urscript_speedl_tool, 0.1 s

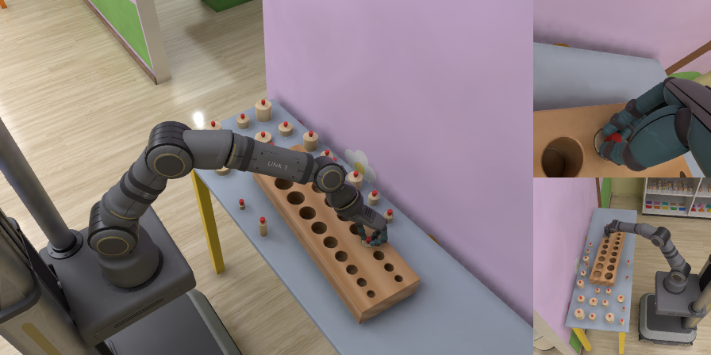R 202 862 594, 3 100 0, 91 -3 -41, 7, tips 13 27 105, 20 45 106, 5 48 105. Base. Camera 939, -3 74 68, 100 4 0

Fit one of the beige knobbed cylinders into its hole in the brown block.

speedl(in_tool([0.000, 0.000, 0.000, 0.00, 0.00, 0.00]), a=5)
rq_move(225)
set_thumb([0.000, 0.000, 0.000])
set_index([0.001, 0.012, 0.001])
set_middle([0.000, 0.000, 0.000])
set_base([0.000, 0.000, 0.00])
